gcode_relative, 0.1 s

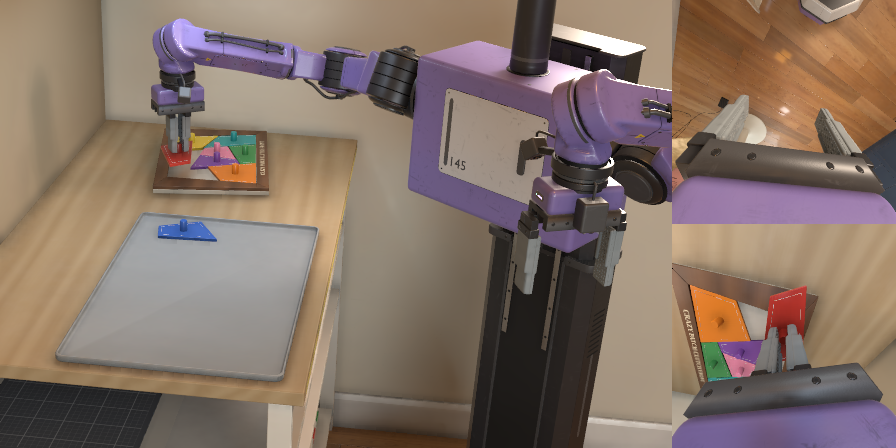R 211 -686 888, 1 1 -100, 94 -34 0, 13. L 465 348 1092, 0 0 -100, -87 50 0, 94. Camera 1514 922 1685, -67 -61 -42, -69 73 5

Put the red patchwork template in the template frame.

T1 G91 G1 X-15.4 Y-15.9 Z-3.5 A-0.4 B-0.2 C-2.9 S7.4
